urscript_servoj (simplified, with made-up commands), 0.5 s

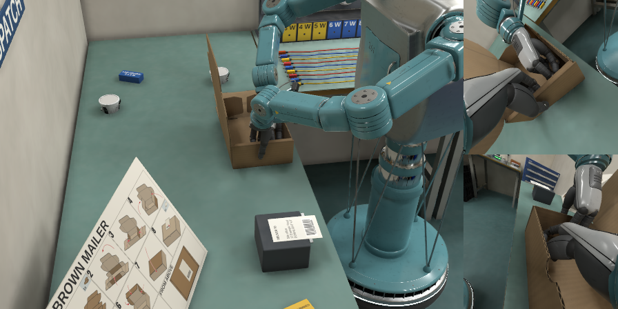R joints 69 36 -96 97 77 -26 8, 427 -19 764, -23 27 -93, 58 81 9, 0, tips 33 78 94, 28 107 123, 6 41 64. L joints 83 24 -96 82 92 -52 -41, 504 46 805, 8 17 -98, 6 98 17, 5, tips 16 -40 123, 21 -59 123, 4 -61 123. Torso joints 271. Base. Camera 915 1273 1753, -21 -78 -59, -96 27 -1
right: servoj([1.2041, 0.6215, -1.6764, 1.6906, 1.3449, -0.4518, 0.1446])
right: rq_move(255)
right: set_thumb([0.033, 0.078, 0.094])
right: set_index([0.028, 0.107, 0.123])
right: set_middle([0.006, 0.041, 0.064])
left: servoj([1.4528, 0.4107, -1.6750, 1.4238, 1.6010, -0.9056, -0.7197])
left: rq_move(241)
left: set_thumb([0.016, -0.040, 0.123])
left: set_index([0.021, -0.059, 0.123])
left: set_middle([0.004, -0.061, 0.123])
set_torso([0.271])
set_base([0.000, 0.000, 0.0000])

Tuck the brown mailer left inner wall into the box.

right: servoj([1.1919, 0.6091, -1.6799, 1.6696, 1.3487, -0.4430, 0.1306])
right: set_thumb([0.033, 0.078, 0.095])
right: set_index([0.029, 0.111, 0.121])
right: set_middle([0.006, 0.040, 0.064])
left: servoj([1.4440, 0.4047, -1.6767, 1.4127, 1.6041, -0.9021, -0.7297])
left: rq_move(255)
left: set_thumb([0.018, -0.054, 0.117])
left: set_index([0.021, -0.053, 0.121])
left: set_middle([0.004, -0.062, 0.123])
